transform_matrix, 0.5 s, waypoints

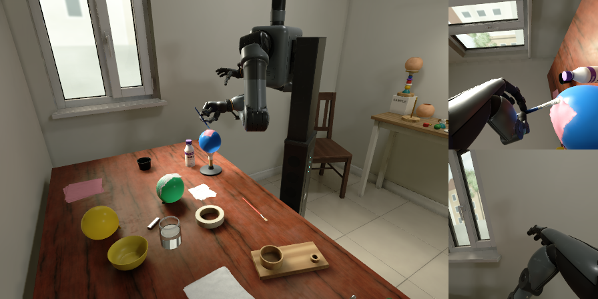R 533 -318 402, 67 48 -56, 72 -61 34, 96, tips 17 -36 107, 32 130 106, 6 131 107, -20 131 104. L 323 217 283, 20 84 -50, -95 4 -31, 0, tips 17 -37 107, 24 -52 109, 6 -45 63, -14 -43 56. Base. Camera -357 1213 648, 45 -80 -40, -87 -49 -1
right matrix: 0.182 0.715 0.675 0.533 0.633 -0.610 0.477 -0.318 0.753 0.340 -0.564 0.402; gripper: 0.096; thumb: 0.017 -0.036 0.107; index: 0.032 0.130 0.106; middle: 0.006 0.131 0.107; ring: -0.020 0.131 0.104
left matrix: 0.237 -0.951 0.198 0.323 -0.535 0.042 0.844 0.217 -0.811 -0.306 -0.499 0.283; gripper: 0.000; thumb: 0.017 -0.037 0.107; index: 0.024 -0.052 0.109; middle: 0.006 -0.045 0.063; ring: -0.014 -0.043 0.056
base: 0.000 0.000 0.000

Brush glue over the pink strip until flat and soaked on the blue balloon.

right matrix: 0.182 0.715 0.675 0.533 0.633 -0.610 0.476 -0.318 0.753 0.340 -0.564 0.402; thumb: 0.016 -0.037 0.105; index: 0.032 0.129 0.107
left matrix: 0.204 -0.962 0.181 0.329 -0.388 0.090 0.917 0.190 -0.899 -0.258 -0.355 0.285; thumb: 0.018 -0.040 0.106; index: 0.023 -0.048 0.106; ring: -0.014 -0.043 0.057
